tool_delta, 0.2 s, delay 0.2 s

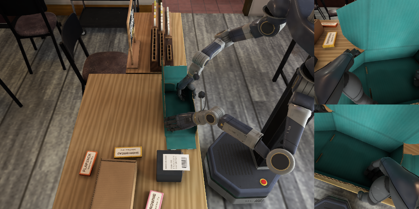R 176 1012 913, 30 92 -25, -94 33 9, 44, tips 15 16 124, 21 75 125, 4 75 125, -12 71 122, -28 73 109. L 125 988 752, -3 81 59, 98 -8 17, 96, tips 21 38 105, 21 -130 106, 4 -131 108, -13 -131 104, -31 -125 83. Base. Camera 1843, 0 76 65, 100 0 0

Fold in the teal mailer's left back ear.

R513473434501499498517t500493500i500509500m500510500r500514500l501513500 L495497508504499503500t481494503i501505503r500500500l500499500
